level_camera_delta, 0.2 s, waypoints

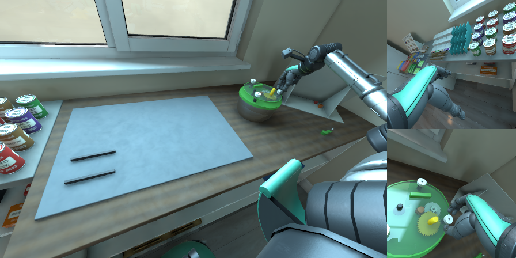R 456 284 609, 2 100 3, 27 -4 96, 34, tips 15 23 124, 24 71 125, 6 72 125, -10 40 66, -21 39 59. L -524 236 -79, 0 100 0, 90 0 -43, 96, tips 15 12 123, 21 -106 124, 4 -106 125, -13 -107 122, -28 -104 102. Base. Head -35 35. Camera 449, 8 70 71, 99 -12 0

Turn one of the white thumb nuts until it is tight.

R492487482501500499501t500500500m500501500r500500499l500500499 L500500500500500500500 B500500500
